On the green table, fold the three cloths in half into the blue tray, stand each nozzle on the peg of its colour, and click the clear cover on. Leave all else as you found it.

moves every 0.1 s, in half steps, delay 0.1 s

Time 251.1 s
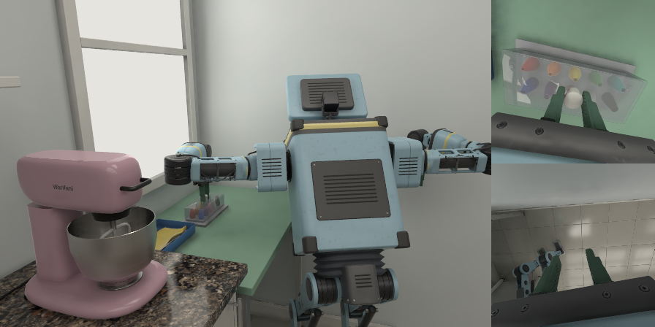C514 R684631636500600500598500482042e724587571 L447639628500600500533500594035e437583552

hold
L500496500
L500486500
L500474500
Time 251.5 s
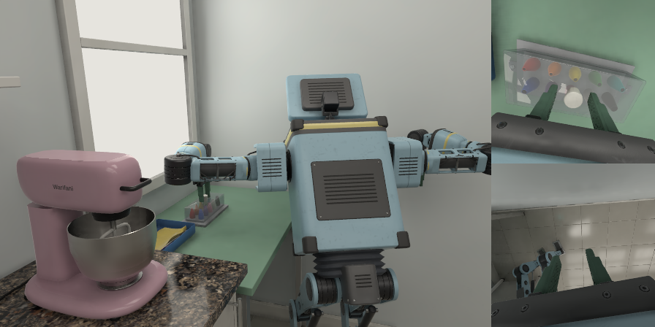C514 R684631636500600500598500482042e724587571 L447638628500600500533500594052e437583552

L500462500
L500450500e497508507
L503440500
L504434499
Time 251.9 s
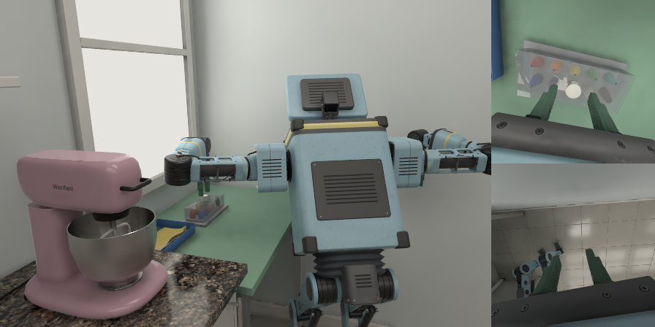C514 R684631636500600500598500482042e724587571 L447630628500600500533500594052e437584552

L505430497
L505432497
L504442499e497488520
L503458500e498484511
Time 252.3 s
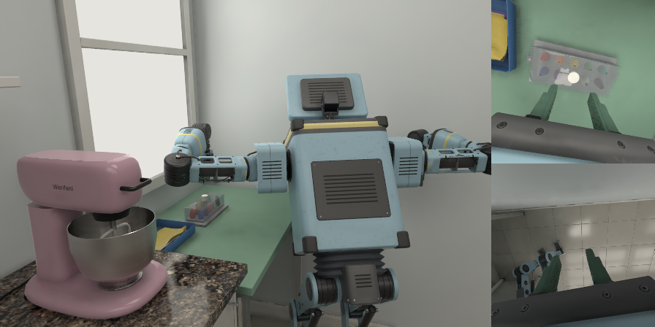C514 R684631636500600500598500482042e724587571 L448616627500600501533500594052e436584555

L502474499e500488510
L502484499e501490504
Le500496500
hold
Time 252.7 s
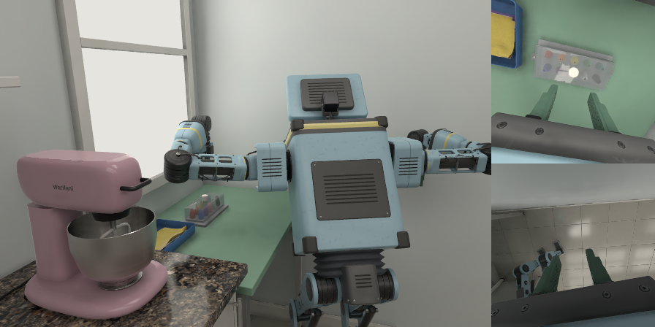C514 R684631636500600500598500482042e724587571 L449608627500600500533500594052e436581557

hold
hold
hold
hold
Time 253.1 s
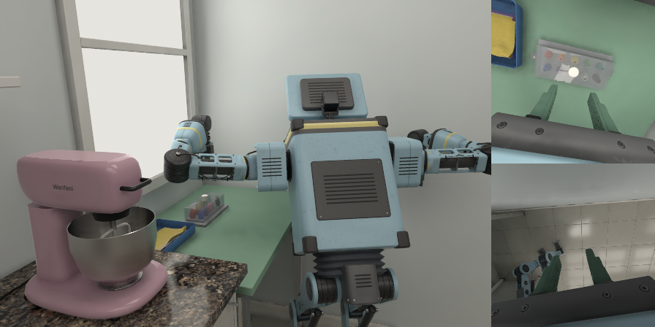C514 R684631636500600500598500482042e724587571 L449608627500600500533500594052e436581557

hold
hold
hold
hold
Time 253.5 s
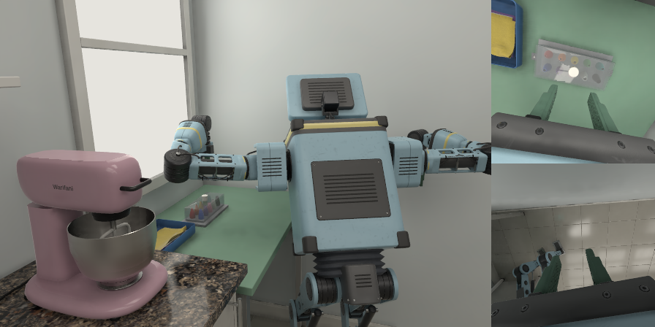C514 R684631636500600500598500482042e724587571 L449608627500600500533500594052e436581557

done
